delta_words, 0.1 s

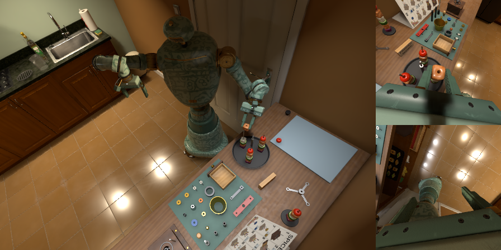R -424 700 756, 0 100 0, -99 0 16, 110. L 159 891 601, -38 71 -59, -84 1 54, 30. Base. Camera 1980, -15 80 58, 98 19 0

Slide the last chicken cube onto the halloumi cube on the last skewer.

R right 0 L left 10 up 2 near 2 cw 2 close 2 B500500500
